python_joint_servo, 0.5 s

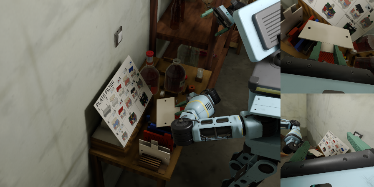R joints 59 59 -13 130 -79 47 -26, 393 -169 578, 47 88 -7, 81 -40 43, 110. L joints 86 29 -103 128 24 -102 -50, 424 113 208, 74 14 -66, 39 -89 24, 35. Torso joints 510. Base. Camera 67 1290 1544, 31 -64 -71, -90 -44 0
right.servo_j([1.025, 1.023, -0.232, 2.270, -1.378, 0.827, -0.450])
right.gripper.move(0.110)
left.servo_j([1.503, 0.499, -1.792, 2.237, 0.422, -1.782, -0.867])
left.gripper.move(0.035)
torso.move(0.510)
base.move(0.000, 0.000, 0.000)

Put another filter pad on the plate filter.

right.servo_j([1.024, 1.023, -0.232, 2.270, -1.377, 0.826, -0.451])
left.servo_j([1.460, 0.243, -2.041, 2.090, 0.138, -1.868, -0.937])
left.gripper.move(0.030)
